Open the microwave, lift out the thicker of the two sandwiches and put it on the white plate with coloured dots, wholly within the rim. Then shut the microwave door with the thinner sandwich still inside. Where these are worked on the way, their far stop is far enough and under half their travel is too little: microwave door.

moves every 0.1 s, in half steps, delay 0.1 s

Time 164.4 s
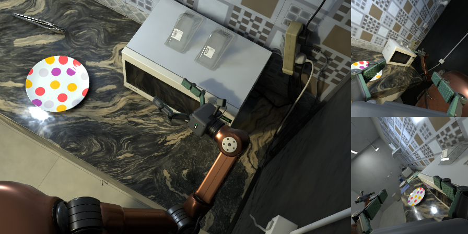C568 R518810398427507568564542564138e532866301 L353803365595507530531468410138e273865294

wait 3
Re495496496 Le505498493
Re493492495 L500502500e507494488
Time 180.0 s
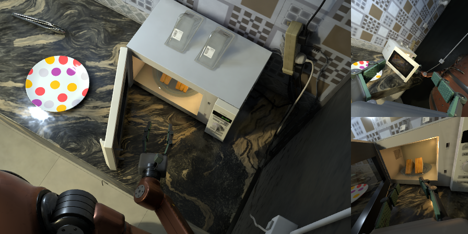C568 R514867391513522597599495487064e538804264 L353803366595507530531468410138e291836268

R510478604503504508500
R503478582506504507500
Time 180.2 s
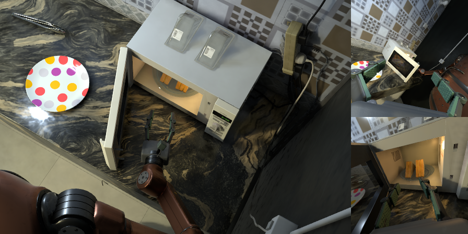C568 R515866399514522597599496487064e538805267 L353803366595507530531468410138e291836268

R500480562504504506500
R500488534
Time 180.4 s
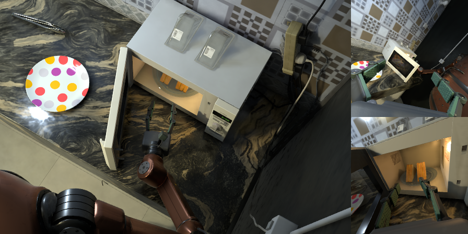C568 R515864407514521597599499486064e537809273 L353803366595507530531468410138e291836268

R499494515501502503500
hold
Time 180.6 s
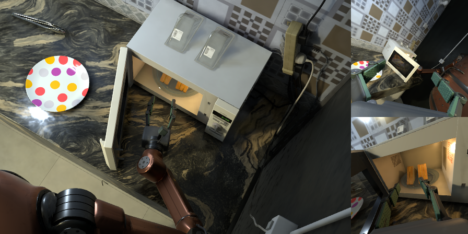C568 R515863409515521597599500485064e537810274 L353803366595507530531468410138e291836268

hold
hold
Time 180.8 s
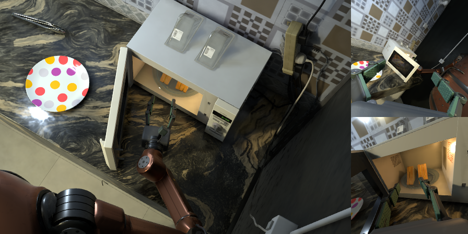C568 R515863409515520597599500485064e537810274 L353803365595507530531468410138e291836268

R512508513500508500500
R528516528503516499500
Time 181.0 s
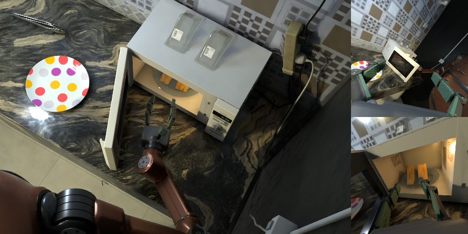C568 R515863409516520597599500484064e536811274 L353803366595507530531468410138e291836268

R546524548504524500500
R555530564505526498500
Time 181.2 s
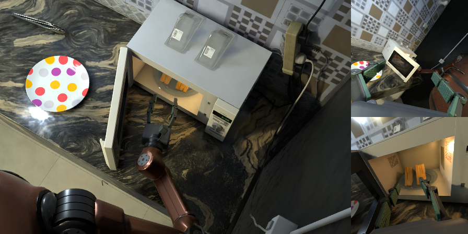C568 R518865412520519596598500479064e535813275 L353803365595507530531468410138e291836268

R559530576504526500500
R559528582503524499500
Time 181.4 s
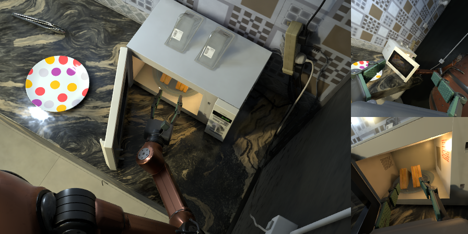C568 R524868419529517594595500470064e530820282 L353803366595507530531468410138e291836268

R558522584503520499500
R553518585501516498500
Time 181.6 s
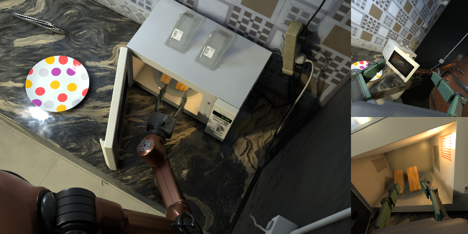C568 R529870426535516592593500464064e527824289 L353803366595507530531468410138e291836268

R545514577501510498500
R536510567500506500500
